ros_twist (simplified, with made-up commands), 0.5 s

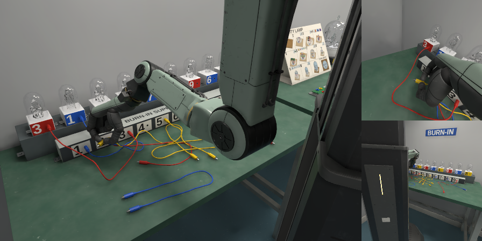R 484 -74 87, 2 35 -94, 100 -5 0, 0, tips 22 42 129, 25 65 131, 8 54 75, -13 52 67. Base. Camera 9 427 554, 34 -79 -51, -92 -39 0

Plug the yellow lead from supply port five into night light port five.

twist: {linear: {x: 0.004, y: -0.051, z: 0.120}, angular: {x: 0.04, y: 0.22, z: -0.86}}
gripper: {position: 0.000}
thumb: {thumb_x: 0.001, thumb_y: 0.010, thumb_z: -0.008}
index: {index_x: 0.001, index_y: -0.008, index_z: -0.008}
middle: {middle_x: 0.000, middle_y: 0.000, middle_z: 0.000}
ring: {ring_x: 0.000, ring_y: 0.000, ring_z: 0.000}
cmd_vel: {linear: {x: 0.000, y: 0.000}, angular: {z: 0.000}}
